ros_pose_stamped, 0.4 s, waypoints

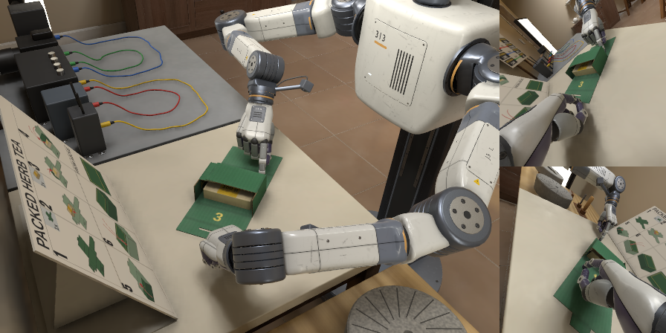R 436 -61 804, 4 5 -100, 66 74 7, 0, tips 33 78 94, 29 112 120, 5 40 64, -10 37 59, -22 38 55. L 646 190 805, 0 -11 -99, 7 99 -11, 0, tips 33 -79 95, 24 -104 124, 6 -40 64, -10 -38 59, -22 -37 54. Base. Camera 875 646 1462, -39 -67 -63, -87 50 1
right_pose: {position: {x: 0.4364, y: -0.0610, z: 0.8036}, orientation: {x: 0.356, y: 0.934, z: 0.032, w: 0.009}}
right_gripper: {position: 0.0000}
right_thumb: {thumb_x: 0.0331, thumb_y: 0.0784, thumb_z: 0.0944}
right_index: {index_x: 0.0290, index_y: 0.1118, index_z: 0.1200}
right_middle: {middle_x: 0.0053, middle_y: 0.0402, middle_z: 0.0641}
right_ring: {ring_x: -0.0097, ring_y: 0.0374, ring_z: 0.0585}
right_little: {little_x: -0.0220, little_y: 0.0376, little_z: 0.0546}
left_pose: {position: {x: 0.6459, y: 0.1896, z: 0.8045}, orientation: {x: 0.033, y: 0.998, z: -0.054, w: 0.001}}
left_gripper: {position: 0.0000}
left_thumb: {thumb_x: 0.0327, thumb_y: -0.0785, thumb_z: 0.0946}
left_index: {index_x: 0.0245, index_y: -0.1041, index_z: 0.1236}
left_middle: {middle_x: 0.0057, middle_y: -0.0400, middle_z: 0.0644}
left_ring: {ring_x: -0.0095, ring_y: -0.0376, ring_z: 0.0589}
left_little: {little_x: -0.0222, little_y: -0.0375, little_z: 0.0544}
base: {forward: 0.0000, left: 0.0000, turn_left: 0.000}

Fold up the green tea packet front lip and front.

right_pose: {position: {x: 0.4359, y: -0.0629, z: 0.7906}, orientation: {x: 0.359, y: 0.933, z: 0.000, w: 0.001}}
right_thumb: {thumb_x: 0.0329, thumb_y: 0.0778, thumb_z: 0.0948}
right_index: {index_x: 0.0281, index_y: 0.1038, index_z: 0.1233}
right_middle: {middle_x: 0.0054, middle_y: 0.0398, middle_z: 0.0641}
right_ring: {ring_x: -0.0098, ring_y: 0.0374, ring_z: 0.0585}
right_little: {little_x: -0.0218, little_y: 0.0377, little_z: 0.0545}
left_pose: {position: {x: 0.6436, y: 0.1863, z: 0.8154}, orientation: {x: 0.042, y: 0.998, z: -0.052, w: -0.001}}
left_index: {index_x: 0.0358, index_y: -0.1149, index_z: 0.1186}
left_middle: {middle_x: 0.0057, middle_y: -0.0400, middle_z: 0.0643}
left_ring: {ring_x: -0.0096, ring_y: -0.0377, ring_z: 0.0588}
left_little: {little_x: -0.0221, little_y: -0.0375, little_z: 0.0543}
